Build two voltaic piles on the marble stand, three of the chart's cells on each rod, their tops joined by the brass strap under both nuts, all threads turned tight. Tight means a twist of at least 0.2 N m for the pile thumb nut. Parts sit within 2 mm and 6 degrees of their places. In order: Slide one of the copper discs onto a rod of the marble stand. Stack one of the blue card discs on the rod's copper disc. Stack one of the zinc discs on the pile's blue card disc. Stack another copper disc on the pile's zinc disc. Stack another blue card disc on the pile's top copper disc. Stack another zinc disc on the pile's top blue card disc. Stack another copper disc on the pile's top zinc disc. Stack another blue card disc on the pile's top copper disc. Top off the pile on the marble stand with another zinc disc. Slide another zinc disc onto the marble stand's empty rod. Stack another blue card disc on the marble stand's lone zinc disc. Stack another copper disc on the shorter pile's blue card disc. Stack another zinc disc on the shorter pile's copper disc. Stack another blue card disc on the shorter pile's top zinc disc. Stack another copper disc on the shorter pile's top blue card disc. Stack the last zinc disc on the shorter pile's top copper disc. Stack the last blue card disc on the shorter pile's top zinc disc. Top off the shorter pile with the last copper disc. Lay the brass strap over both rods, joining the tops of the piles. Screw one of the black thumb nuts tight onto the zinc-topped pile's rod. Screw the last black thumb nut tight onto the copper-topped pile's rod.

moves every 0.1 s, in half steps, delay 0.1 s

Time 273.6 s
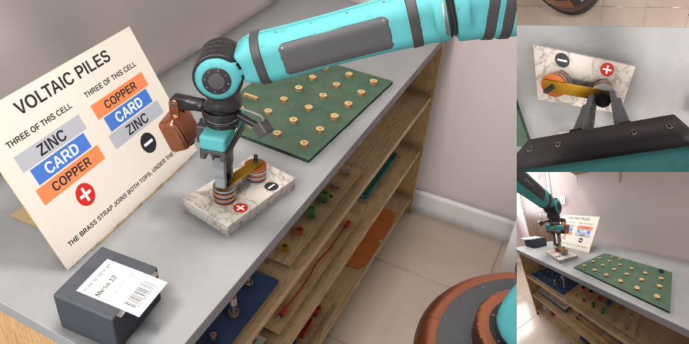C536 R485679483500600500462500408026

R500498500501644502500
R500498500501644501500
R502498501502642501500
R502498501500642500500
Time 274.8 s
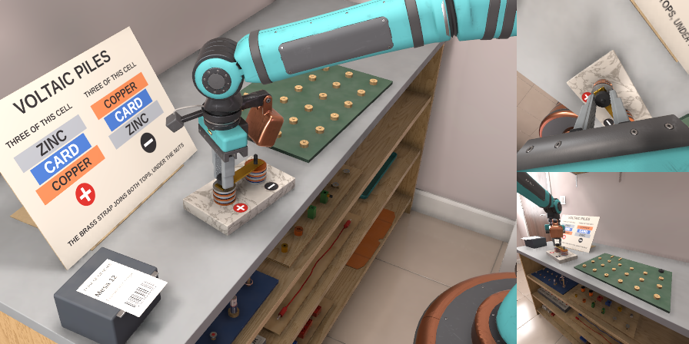C536 R485679483500600500458500591026

R502498501500434500510
R502498501500388500500
R503496499500366500500
R503496500502360501500
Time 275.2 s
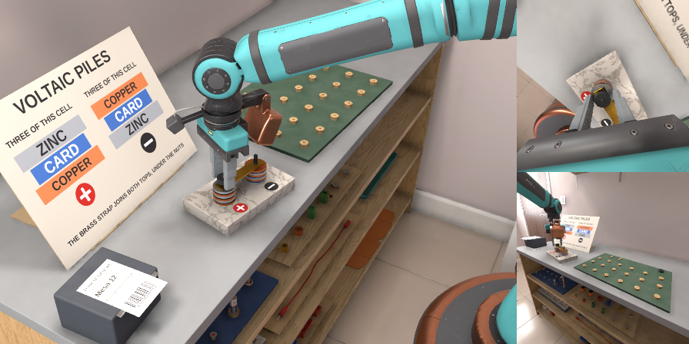C536 R485679483500600500440500580036

R504496499501358501500
R503498501501356502500
R502496499500356500500
R502496500500358500500
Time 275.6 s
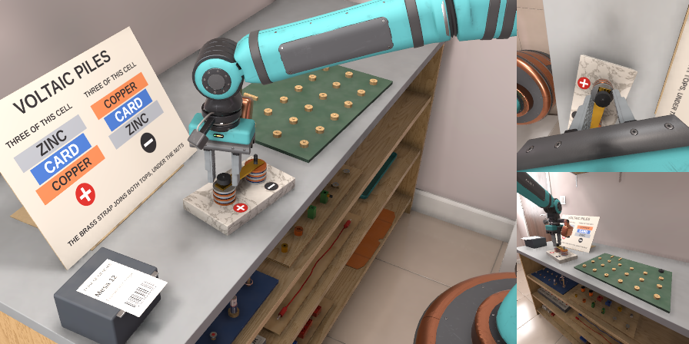C536 R485679483500600500400500501036

R502496500500358500500
R504498499500358500500
R503498499499358502500
R503498500499358502500
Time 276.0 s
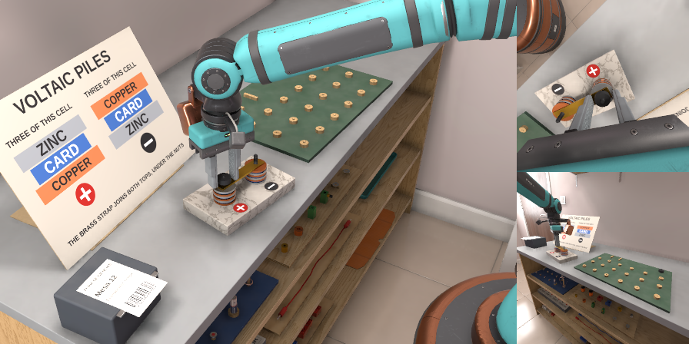C536 R485679483500600500431500428036

R503496500498358501500
R503496501500356500500
R502496499500356500500
R502496500500356500500
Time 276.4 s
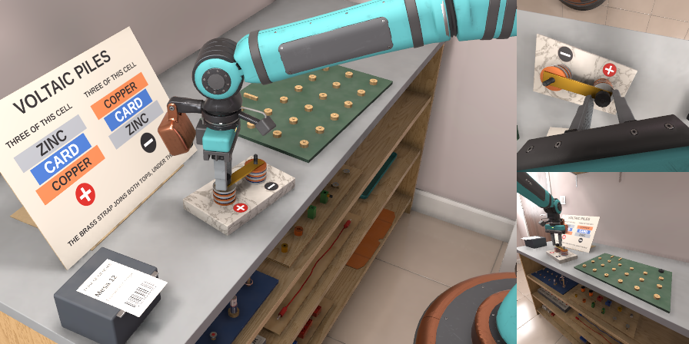C536 R485679483500600500505500400036

R502498500500358500500
R502498501500358500500
R503498499500358500500
R503496500500358500500
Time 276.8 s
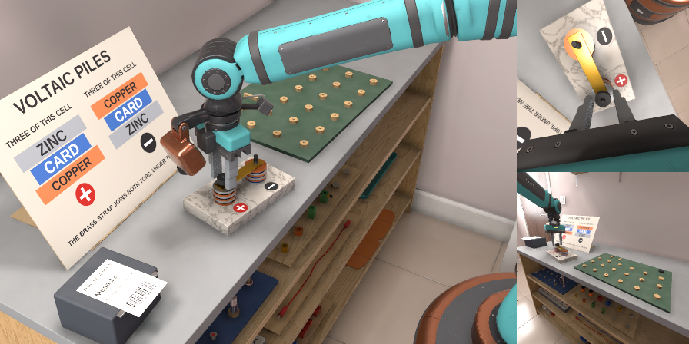C536 R485679483500600500577500436036

R503496501498358501500
R503496501498358501500
R502498500500358500500
R502498500500358500500
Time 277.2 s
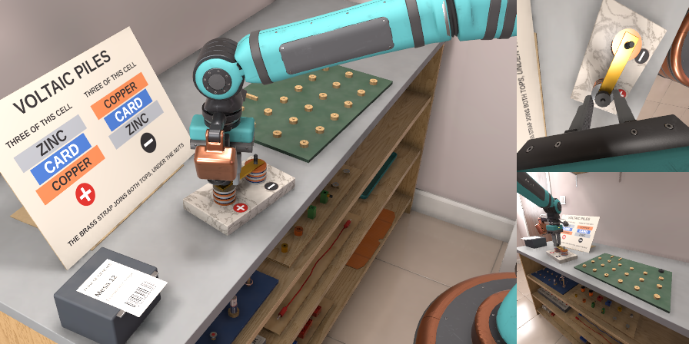C536 R485679483500600500600500501036

R502498498500368500500
R503496499500384500500
R503496500500410500500
R503496500501436499500
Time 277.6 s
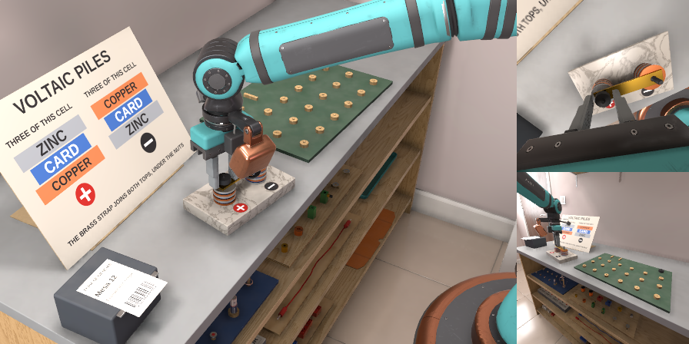C536 R485679483500600500566501575036

R503496500502462499500
R502498499
hold
hold
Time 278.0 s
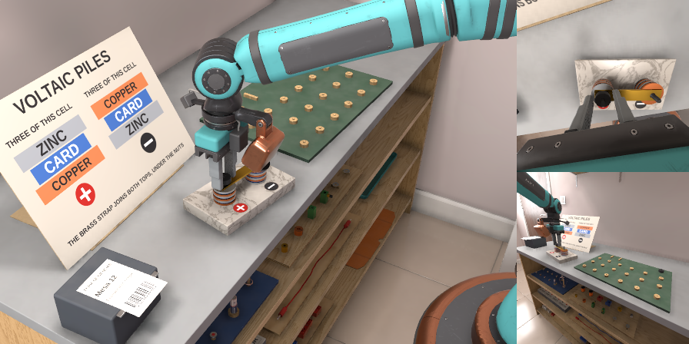C536 R485679483500600500548500588036

hold
R503496501
hold
R504496503
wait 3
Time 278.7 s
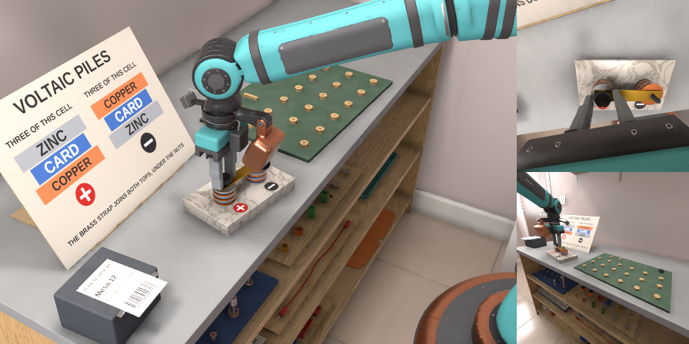C536 R485679483500600500547500588036

R503496501500508500464
R503496501500544500500
R503496501500588500500
R503496501500622500500
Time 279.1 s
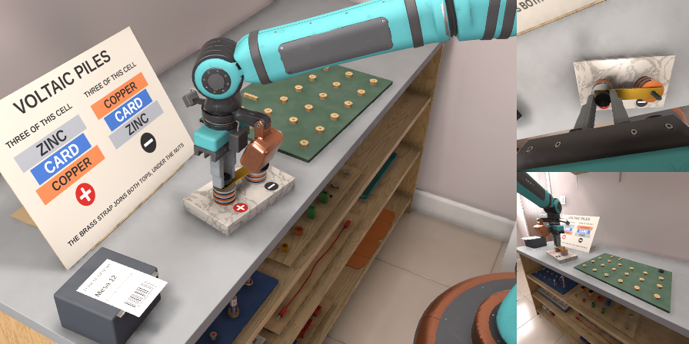C536 R485679483500600500564500577026

R503496500500638500500
R503496500500642500500
R503496499500644500500
R504496501500644500500
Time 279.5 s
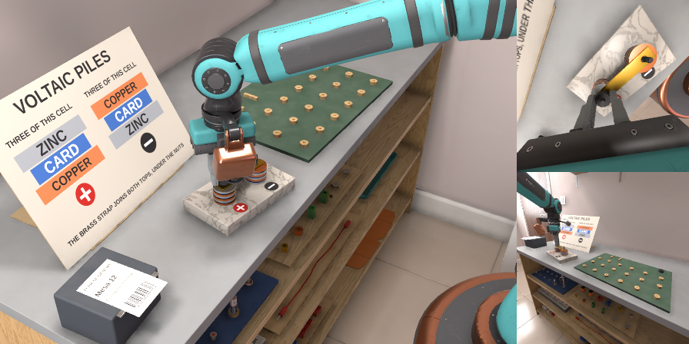C536 R485679483500600500598500518026

R504496500500644500500
R504496501500642500500
R503496501500642500500
R503496501500642500500
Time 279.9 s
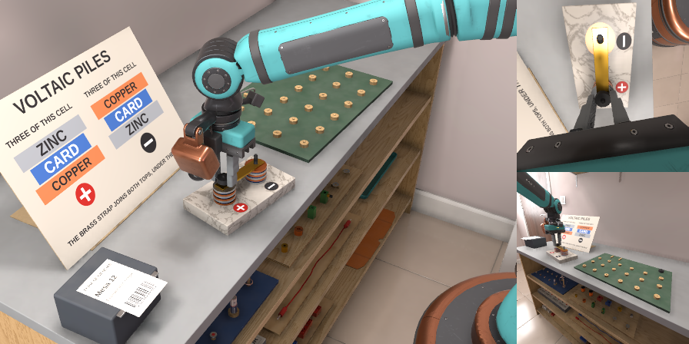C536 R485679483500600500574500433026

R503496500500644500500
R503496500500644500500
R504496502500642500500
R504496501500642500500
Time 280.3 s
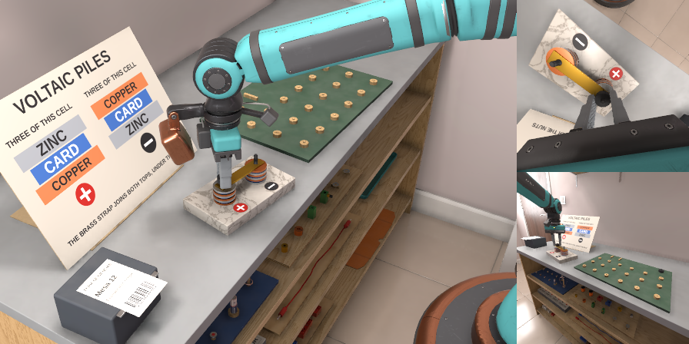C536 R485679483500600500511500401026

R504496500500642500500
R502496502500644500500
R503496501500644500500
R503496501500642500500
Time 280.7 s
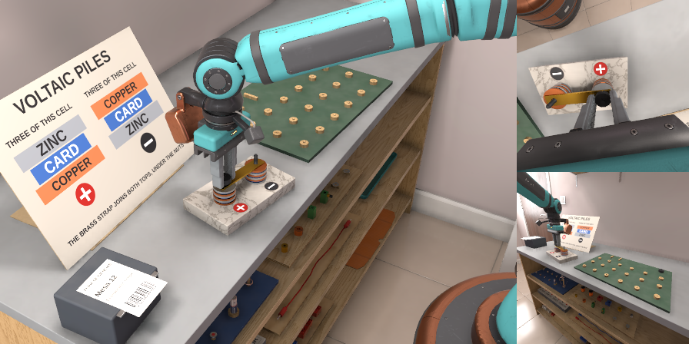C536 R485679483499600500428500431026

R503496500500642500500
R503496502500642500500
R504496501500642500500
R504496501500644500500
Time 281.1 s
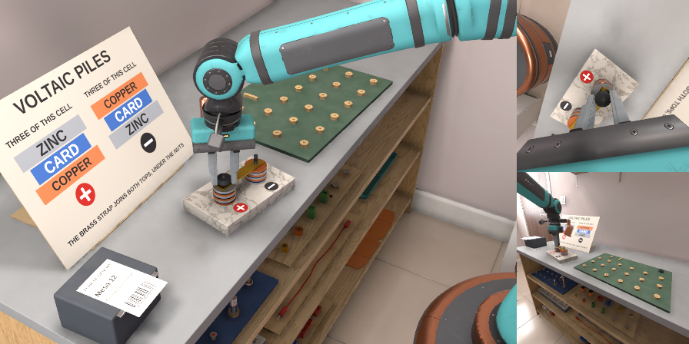C536 R485679483500600500400500505026

R504496502500644500500
R502496501500642500500
R503496501500628500500
R503496500500612500500
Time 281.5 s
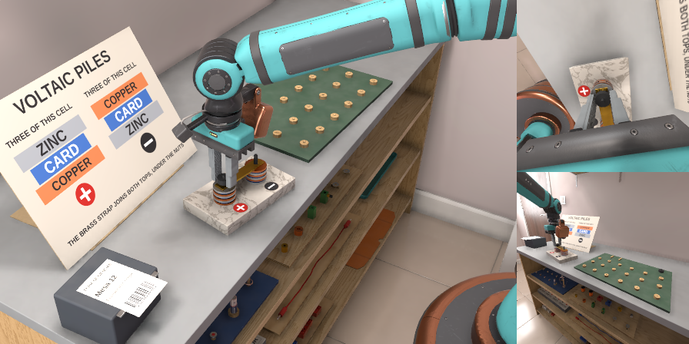C536 R485679483500600500434500575026

R504496501500584500500
R503496502500556500500
R504496502500496500500
R504496501500434500510
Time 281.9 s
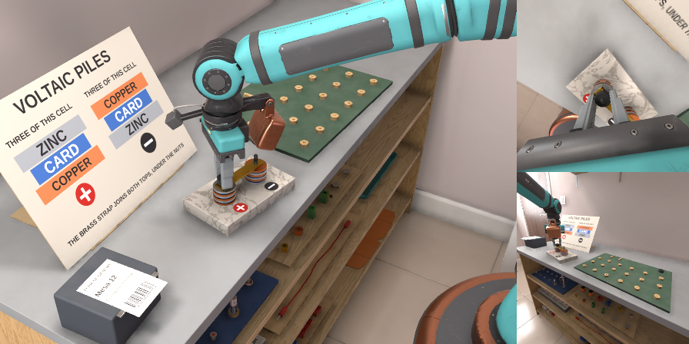C536 R485679483500600500465500594026

R504496501500386500500
R503496499500364500500
R501498498500358500500
R501498499500358500500
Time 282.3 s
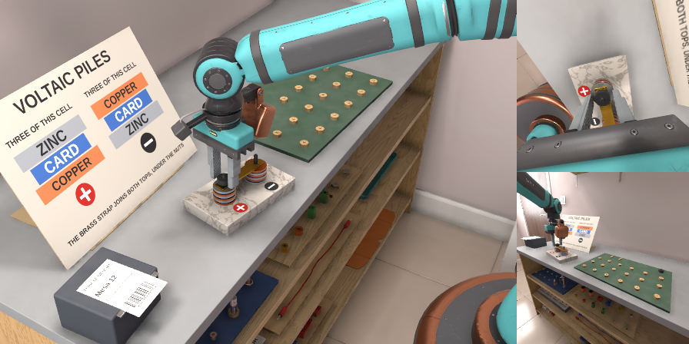C536 R485679483500600500419500558036

R502498499500358500500
R502496499500358500500
R502496500500358500500
R504496500500358500500
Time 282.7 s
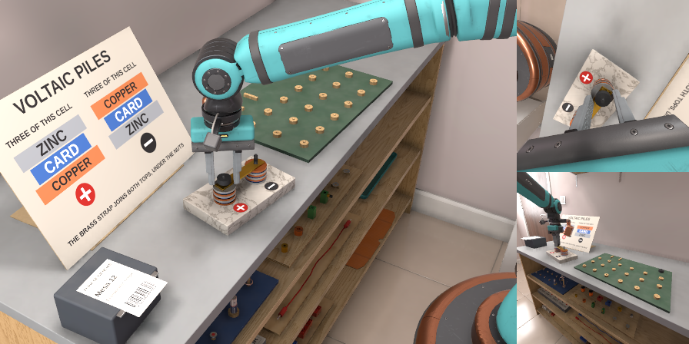C536 R485679483500600500402500481036

R504498501500358500500
R504498500499356502500
R503498500499356502500
R503496500498358501500
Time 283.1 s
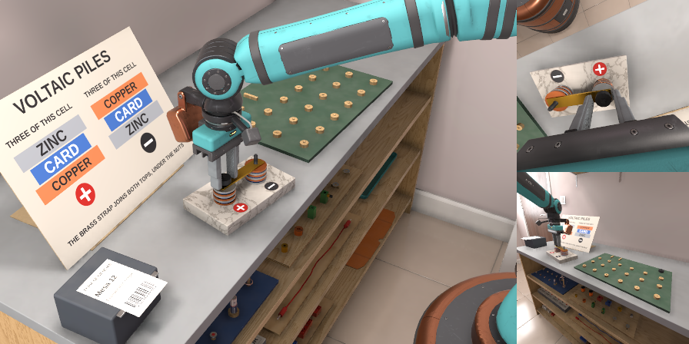C536 R485679483500600500456500410036

R502496499500358500500
R502496499500358500500
R502498500500356500500
R502498500500358500500
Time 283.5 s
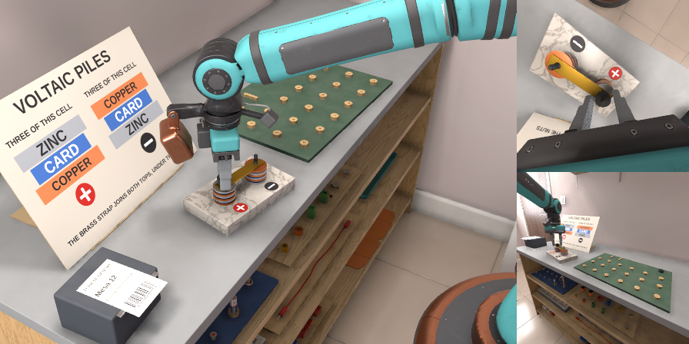C536 R485679483500600500535500406036

R502498501500358500500
R503496499500358500500
R503496500500358500500
R503496501500356500500
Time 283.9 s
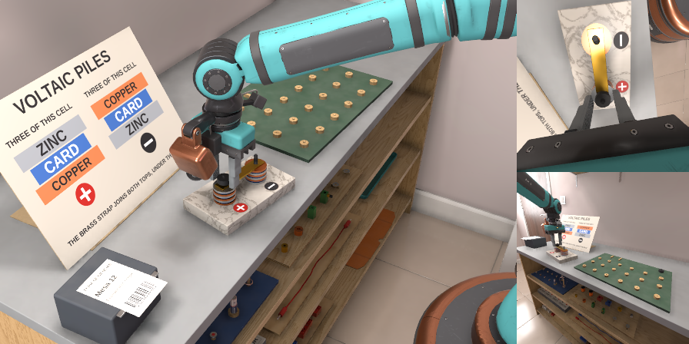C536 R485679483500600501592500462036

R502498499500356500500
R502498500500358498500
R502496500500358498500
R502496500500368500500
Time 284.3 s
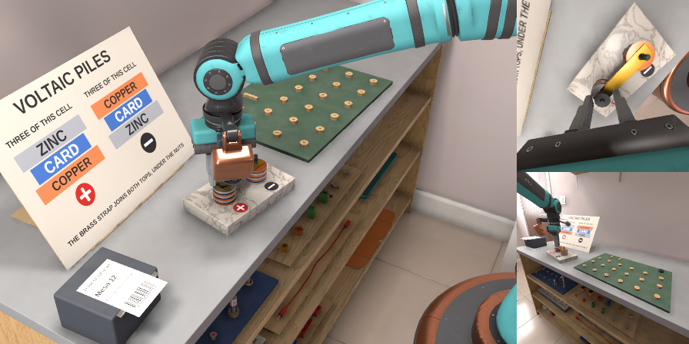C536 R485679483500600500595500532036

R502496501500384500500
R503498500500410500500
R501498499500438500500
R502498499500462500500
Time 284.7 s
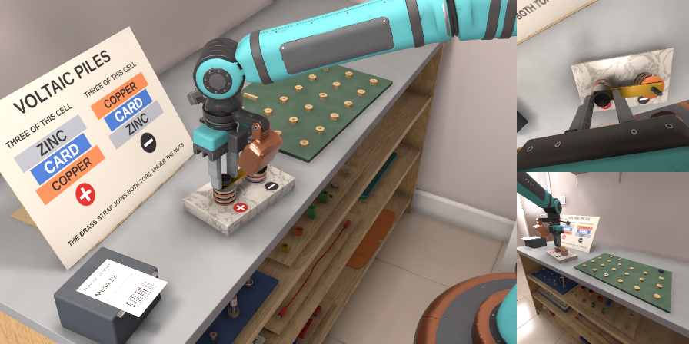C536 R485679483500600500554500584036

hold
hold
hold
hold
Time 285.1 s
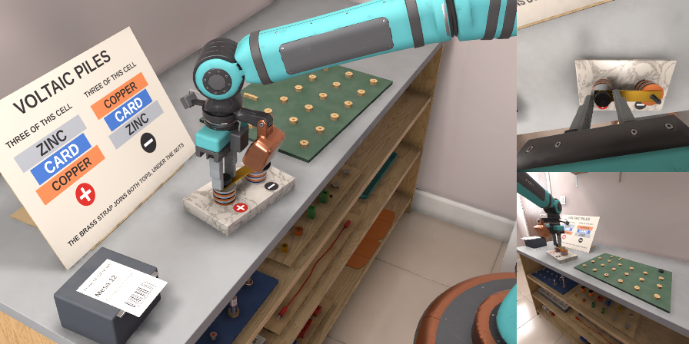C536 R485679483500600500547500588036

R503496501500546500464
R503496501500590500500
R503496501500626500500
R503496500500638500500
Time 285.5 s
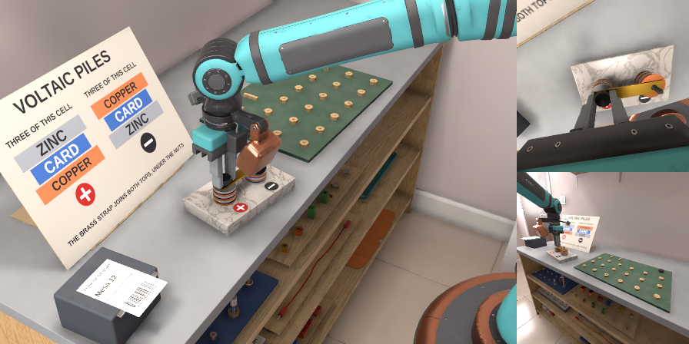C536 R485679483500600500577500564025

R503496500500642500500
R503496499500642500500
R504496501500642500500
R504496500500640500500
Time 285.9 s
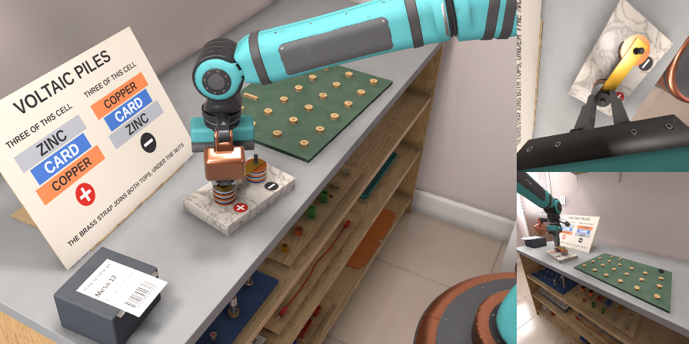C536 R485679483500600500600500498025

R504496502500640500500
R503496501500642500500
R503496501500642500500
R503496500500642500500
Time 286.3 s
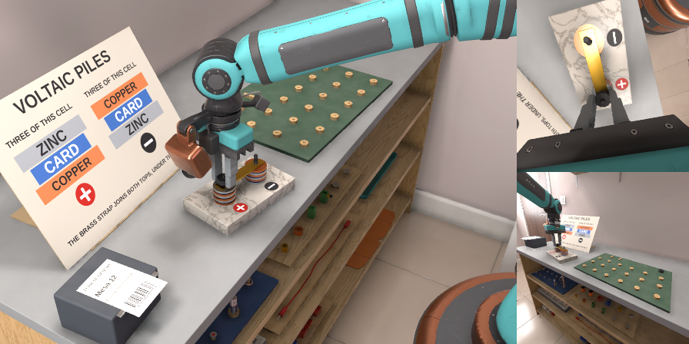C536 R485679483500600500568500427025

R503496500500642500500
R504496502500640500500
R504496501500628500500
R504496500500612500500
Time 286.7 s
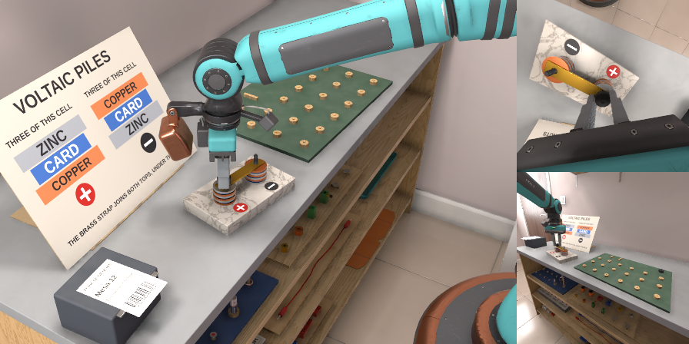C536 R485679483500600499485499401025

R502496500502594500500
R503496501502582499500
R503496501502574499500
R503496501502570499500
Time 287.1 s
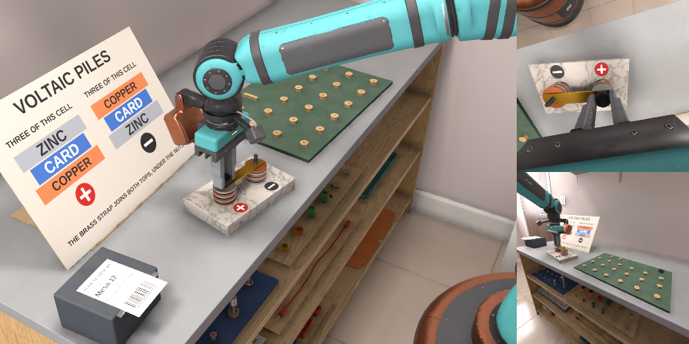C536 R485679483500600500443500418024

R501496502500570500500
R501496501500570500500
R502496501500570500500
R502496501500568500500
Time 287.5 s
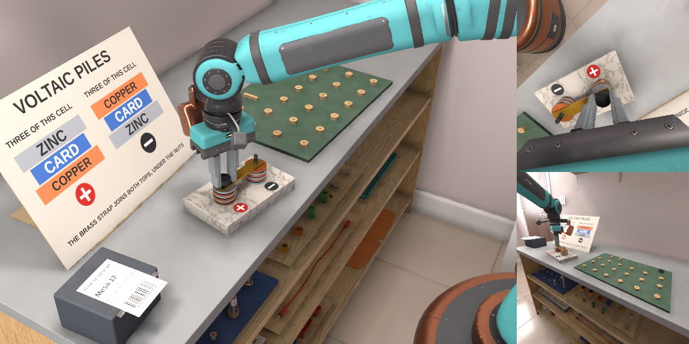C536 R485679483500600499413500451024

R503496502500568500500
R504496502502566501500
R504496501502556501500
R504496501500542500500
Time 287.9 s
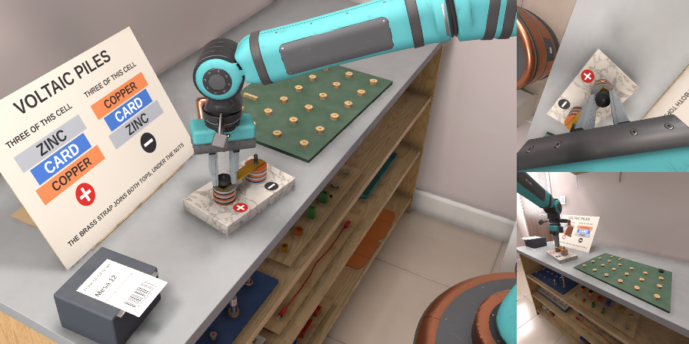C536 R485679483500600500402500482024

R504496501500530500500
R504496502500526500500
R504496502500524500500
R504496502500524500500
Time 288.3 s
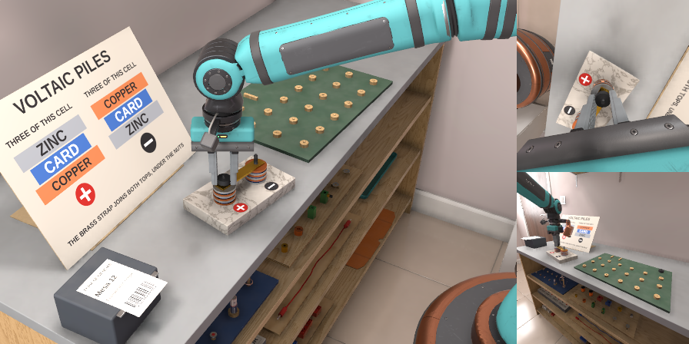C536 R485679483500600500400500502024

R504496502500524500500
R504496502500524500500
R504496502500524500500
R504496502502524498500
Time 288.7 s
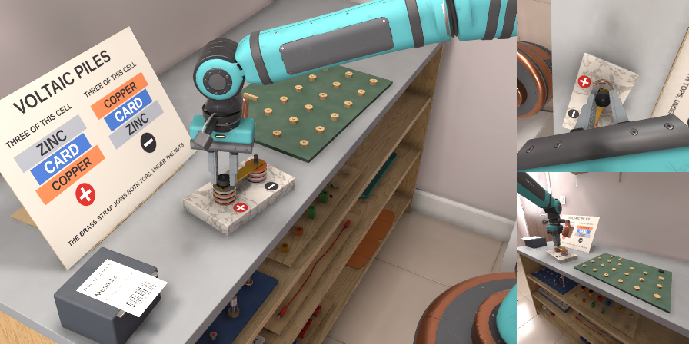C536 R485679483499600500401499515024

R504496501502524498500
R504496501502524500500
R502496502500524500500
R502496500500496500500
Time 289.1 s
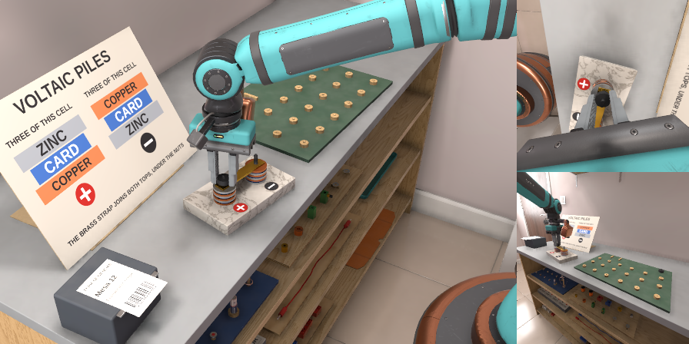C536 R485679483500600500404500528024

hold
hold
hold
hold
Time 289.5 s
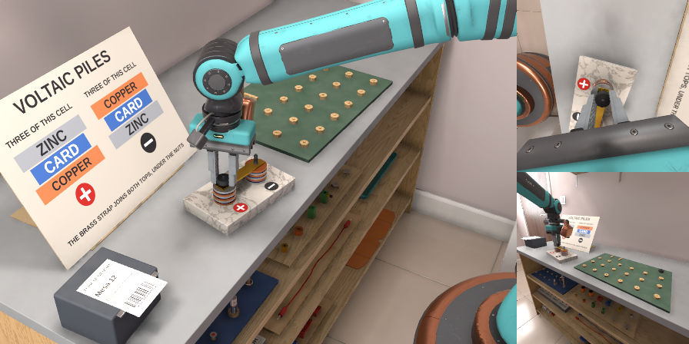C536 R485679483500600500403500524024

R502496501500520500500
R502496501500538500500
R502496499500540500500
hold
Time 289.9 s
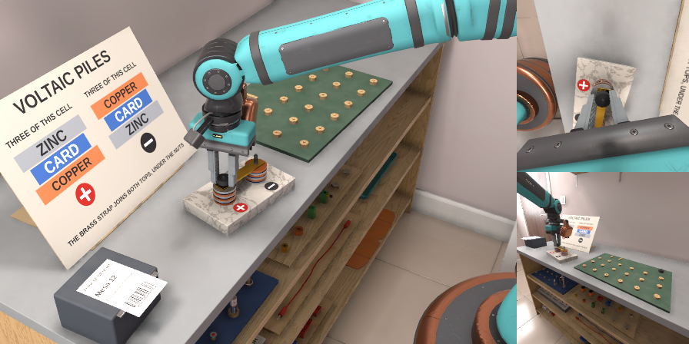C536 R485679483500600500407500537024

R502496499500512500500
hold
hold
hold
R503496501500502500512
